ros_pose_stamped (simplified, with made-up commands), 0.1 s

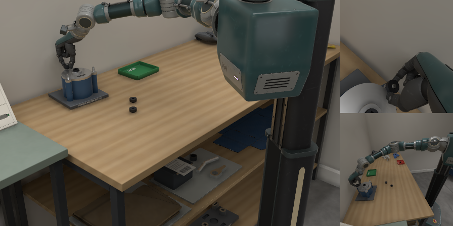R 475 -704 117, 0 0 -100, 69 -72 0, 11, tips 15 28 124, 15 64 126, 7 44 72, -10 40 64, -21 39 57. Base. Camera 514 959 731, -23 -86 -45, -97 26 1
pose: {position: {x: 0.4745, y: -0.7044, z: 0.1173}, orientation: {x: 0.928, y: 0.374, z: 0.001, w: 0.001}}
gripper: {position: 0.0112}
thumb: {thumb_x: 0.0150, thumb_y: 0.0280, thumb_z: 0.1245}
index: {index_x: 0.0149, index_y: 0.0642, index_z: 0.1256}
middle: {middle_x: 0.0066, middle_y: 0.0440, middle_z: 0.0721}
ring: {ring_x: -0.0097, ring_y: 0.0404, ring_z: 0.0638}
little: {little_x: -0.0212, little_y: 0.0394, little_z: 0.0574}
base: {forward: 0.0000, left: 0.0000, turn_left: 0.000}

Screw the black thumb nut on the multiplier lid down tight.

pose: {position: {x: 0.4747, y: -0.7038, z: 0.1176}, orientation: {x: 0.928, y: 0.374, z: 0.001, w: 0.001}}
gripper: {position: 0.0000}
thumb: {thumb_x: 0.0192, thumb_y: 0.0610, thumb_z: 0.1107}
index: {index_x: 0.0218, index_y: 0.0314, index_z: 0.1099}
middle: {middle_x: 0.0066, middle_y: 0.0440, middle_z: 0.0693}
ring: {ring_x: -0.0097, ring_y: 0.0404, ring_z: 0.0609}
little: {little_x: -0.0210, little_y: 0.0393, little_z: 0.0563}
base: {forward: -0.0001, left: 0.0001, turn_left: 0.000}
